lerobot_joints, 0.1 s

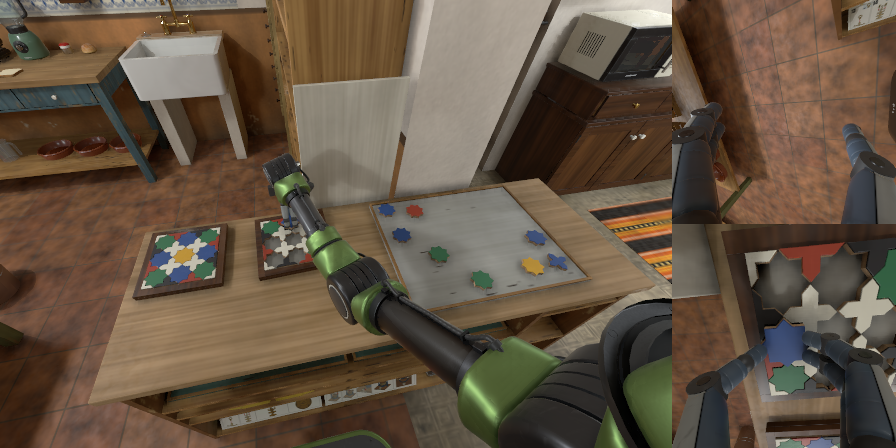R joints -20 49 58 -12 -69 -162, 757 -2 852, -2 -1 -100, -100 -4 2, 37, tips 0 -27 145, 12 28 146, -12 27 146. L joints 73 -21 119 0 -112 -1, 166 492 650, 13 42 -90, -27 -85 -44, 126, tips 0 75 145, 12 -74 147, -12 -74 146. Torso joints 494. Base. Head -12 47. Camera 111 -15 1499, 66 -14 -73, -21 -98 0
{"right_j1.pos": -19.5, "right_j2.pos": 48.8, "right_j3.pos": 57.8, "right_j4.pos": -11.7, "right_j5.pos": -69.4, "right_j6.pos": -162.3, "right_grip.pos": 30, "right_thumb_x.pos": 0.0, "right_thumb_y.pos": -27.1, "right_thumb_z.pos": 144.5, "right_index_x.pos": 11.5, "right_index_y.pos": 27.7, "right_index_z.pos": 146.1, "right_middle_x.pos": -11.5, "right_middle_y.pos": 27.1, "right_middle_z.pos": 146.2, "left_j1.pos": 72.8, "left_j2.pos": -20.5, "left_j3.pos": 118.6, "left_j4.pos": 0.0, "left_j5.pos": -111.8, "left_j6.pos": -0.6, "left_grip.pos": 100, "left_thumb_x.pos": 0.0, "left_thumb_y.pos": 75.0, "left_thumb_z.pos": 145.1, "left_index_x.pos": 11.5, "left_index_y.pos": -74.1, "left_index_z.pos": 146.8, "left_middle_x.pos": -11.5, "left_middle_y.pos": -73.8, "left_middle_z.pos": 146.5, "t1.pos": 493.9, "forward.pos": 0.0, "left.pos": 0.0, "turn_left.pos": 0.0, "pan.pos": -12.0, "tilt.pos": 47.1}

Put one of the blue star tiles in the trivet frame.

{"right_j1.pos": -19.6, "right_j2.pos": 48.2, "right_j3.pos": 57.4, "right_j4.pos": -11.7, "right_j5.pos": -68.2, "right_j6.pos": -162.0, "right_grip.pos": 18, "right_thumb_x.pos": 0.0, "right_thumb_y.pos": -18.1, "right_thumb_z.pos": 142.0, "right_index_x.pos": 11.5, "right_index_y.pos": 19.7, "right_index_z.pos": 144.1, "right_middle_x.pos": -11.5, "right_middle_y.pos": 19.6, "right_middle_z.pos": 144.2, "left_j1.pos": 72.9, "left_j2.pos": -20.5, "left_j3.pos": 118.6, "left_j4.pos": 0.0, "left_j5.pos": -111.8, "left_j6.pos": -0.6, "left_grip.pos": 100, "left_thumb_x.pos": 0.0, "left_thumb_y.pos": 75.2, "left_thumb_z.pos": 145.0, "left_index_x.pos": 11.5, "left_index_y.pos": -73.9, "left_index_z.pos": 146.1, "left_middle_x.pos": -11.5, "left_middle_y.pos": -73.9, "left_middle_z.pos": 146.2, "t1.pos": 494.0, "forward.pos": 0.0, "left.pos": 0.0, "turn_left.pos": 0.0, "pan.pos": -12.0, "tilt.pos": 47.1}
